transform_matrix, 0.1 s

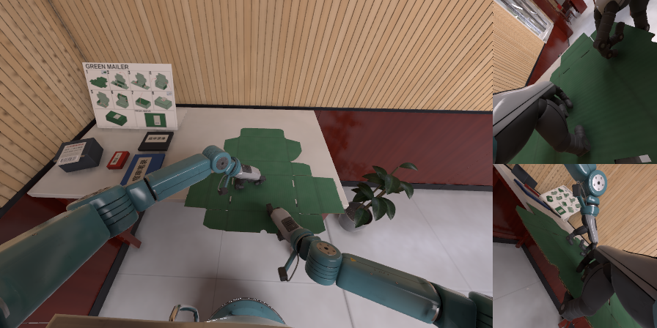R 399 -73 773, 34 17 -93, 83 41 38, 26, tips 16 18 107, 16 75 108, 6 44 74. L 538 12 778, 10 3 -99, -32 95 -1, 25, tips 16 -19 106, 17 -74 106, 6 -44 73. Base. Head 3 49. Camera 145 4 1359, 66 3 -75, 5 -100 0
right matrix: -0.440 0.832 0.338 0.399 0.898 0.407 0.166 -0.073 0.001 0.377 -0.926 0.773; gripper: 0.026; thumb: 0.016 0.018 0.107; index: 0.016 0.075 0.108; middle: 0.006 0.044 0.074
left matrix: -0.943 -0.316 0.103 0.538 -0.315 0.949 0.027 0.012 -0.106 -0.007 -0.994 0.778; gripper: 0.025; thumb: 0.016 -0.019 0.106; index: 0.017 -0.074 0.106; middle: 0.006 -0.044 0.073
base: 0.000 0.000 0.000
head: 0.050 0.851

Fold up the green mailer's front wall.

right matrix: -0.440 0.833 0.337 0.400 0.898 0.407 0.165 -0.073 0.000 0.376 -0.927 0.773
left matrix: -0.945 -0.313 0.097 0.536 -0.312 0.950 0.029 0.013 -0.101 -0.003 -0.995 0.766; gripper: 0.019; thumb: 0.017 -0.022 0.106; index: 0.017 -0.071 0.106; middle: 0.006 -0.044 0.069
head: 0.049 0.850
